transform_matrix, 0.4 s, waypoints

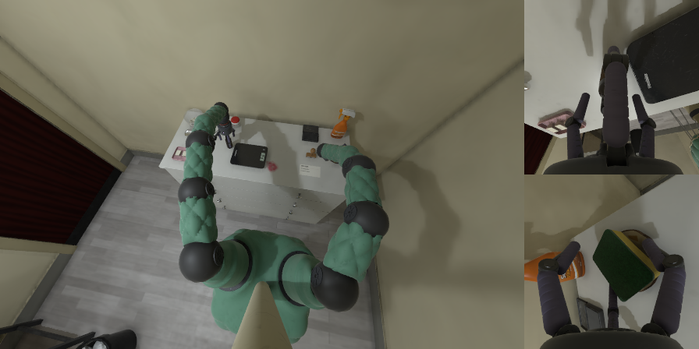R 751 -360 40, 50 -59 -64, -87 -31 -39, 94. L 710 345 66, 0 1 -100, 0 -100 -1, 85. Camera 42 12 946, 46 8 -88, 17 -99 0
right matrix: -0.028 -0.868 0.496 0.751 -0.745 -0.313 -0.589 -0.360 0.666 -0.386 -0.638 0.040; gripper: 0.094
left matrix: 1.000 -0.003 -0.002 0.710 -0.003 -1.000 0.005 0.345 -0.002 -0.005 -1.000 0.066; gripper: 0.085

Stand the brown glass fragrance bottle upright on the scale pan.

right matrix: -0.027 -0.866 0.499 0.751 -0.747 -0.314 -0.586 -0.361 0.665 -0.388 -0.638 0.041
left matrix: 1.000 -0.003 -0.004 0.710 -0.003 -1.000 -0.003 0.345 -0.004 0.003 -1.000 0.054
